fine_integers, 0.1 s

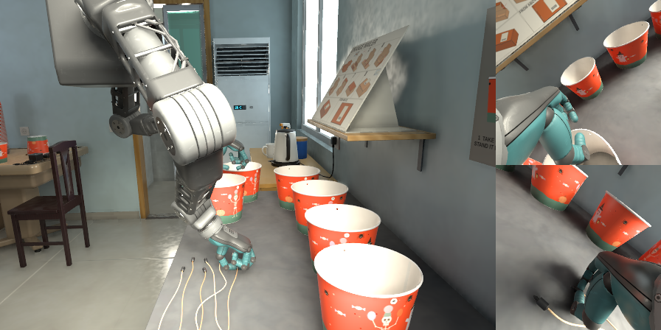R 278 -189 -5, 1 0 -100, 98 -21 1, 0, tips 18 39 104, 19 56 106, 7 44 64, -10 43 56. L 347 123 191, 0 1 -100, -96 30 0, 12, tips 17 -28 106, 18 -65 108, 6 -44 74, -10 -41 66. Base. Camera 101 -958 453, 26 94 -21, 96 -27 -2
27847,-18939,-550,24402,19685,125,0,1824,3947,10420,1874,5641,10623,656,4447,6355,-1011,4302,5611,34696,12294,19064,-18632,25254,80,1169,1729,-2801,10620,1766,-6547,10806,613,-4394,7386,-1012,-4050,6614,0,0,0

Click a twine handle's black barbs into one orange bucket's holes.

27621,-18994,-450,24407,19716,43,0,2010,5464,9396,2274,3969,9572,656,4477,6273,-1007,4268,5684,34651,12313,19062,-18633,25255,85,1155,1789,-2825,10674,1766,-6527,10806,658,-4318,7475,-1012,-4047,6550,2,0,-1
